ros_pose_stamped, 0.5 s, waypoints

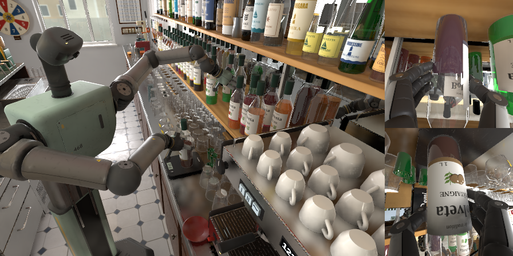R 323 418 165, 14 81 -56, -99 17 0, 62, tips 0 -42 145, 23 39 147, 0 37 147, -23 30 146. L 492 735 423, 60 57 -57, -68 73 1, 62, tips 0 41 144, 23 -39 146, 0 -38 146, -23 -38 146. Camera 776 -425 850, -38 77 -52, 90 44 0
right_pose: {position: {x: 0.3233, y: 0.4182, z: 0.1654}, orientation: {x: -0.571, y: 0.675, z: 0.301, w: 0.356}}
right_gripper: {position: 0.0616}
right_thumb: {thumb_x: 0.0000, thumb_y: -0.0424, thumb_z: 0.1447}
right_index: {index_x: 0.0230, index_y: 0.0394, index_z: 0.1468}
right_middle: {middle_x: 0.0000, middle_y: 0.0369, middle_z: 0.1467}
right_ring: {ring_x: -0.0230, ring_y: 0.0303, ring_z: 0.1461}
left_pose: {position: {x: 0.4918, y: 0.7355, z: 0.4226}, orientation: {x: -0.323, y: 0.825, z: 0.174, w: 0.430}}
left_gripper: {position: 0.0620}
left_thumb: {thumb_x: 0.0000, thumb_y: 0.0413, thumb_z: 0.1445}
left_index: {index_x: 0.0230, index_y: -0.0386, index_z: 0.1464}
left_middle: {middle_x: 0.0000, middle_y: -0.0384, middle_z: 0.1462}
left_ring: {ring_x: -0.0230, ring_y: -0.0382, ring_z: 0.1463}

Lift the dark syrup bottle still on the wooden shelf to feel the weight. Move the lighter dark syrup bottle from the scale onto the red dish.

right_pose: {position: {x: 0.3424, y: 0.3320, z: 0.2125}, orientation: {x: -0.508, y: 0.721, z: 0.271, w: 0.385}}
right_gripper: {position: 0.0469}
right_thumb: {thumb_x: 0.0000, thumb_y: -0.0079, thumb_z: 0.1359}
right_index: {index_x: 0.0230, index_y: 0.0160, index_z: 0.1424}
right_middle: {middle_x: 0.0000, middle_y: 0.0144, middle_z: 0.1425}
right_ring: {ring_x: -0.0230, ring_y: 0.0153, ring_z: 0.1431}
left_pose: {position: {x: 0.4190, y: 0.6498, z: 0.4262}, orientation: {x: -0.246, y: 0.851, z: 0.134, w: 0.444}}
left_gripper: {position: 0.0475}
left_thumb: {thumb_x: 0.0000, thumb_y: 0.0076, thumb_z: 0.1348}
left_index: {index_x: 0.0230, index_y: -0.0173, index_z: 0.1424}
left_middle: {middle_x: 0.0000, middle_y: -0.0172, middle_z: 0.1422}
left_ring: {ring_x: -0.0230, ring_y: -0.0170, ring_z: 0.1423}
